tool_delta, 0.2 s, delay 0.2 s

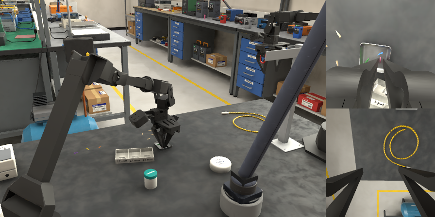R 433 315 1133, 1 100 -4, -88 -1 -47, 66. L 1 499 845, 0 100 -1, 54 -1 -84, 8. Camera 513, 0 40 92, 100 -1 0

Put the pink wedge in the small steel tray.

L492505440501503500499
